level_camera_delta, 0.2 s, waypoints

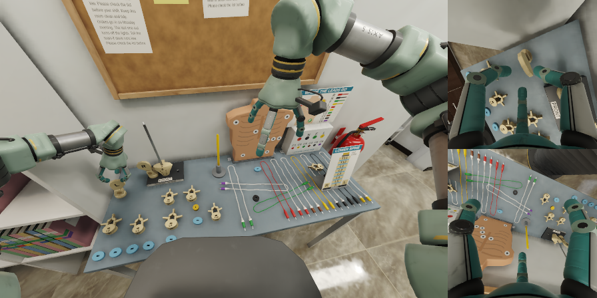R 126 250 325, 0 100 0, -100 0 -2, 142, tips 0 -82 147, 71 41 147, -71 41 147. L -473 540 389, -35 93 -11, -32 0 95, 44, tips 0 30 146, 26 -15 146, -26 -15 146. Base. Camera 1470, 0 69 72, 100 0 0

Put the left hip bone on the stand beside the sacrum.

R500500500t500500500 L493515499499500501501t500499500i500500500m500500500 B500500500
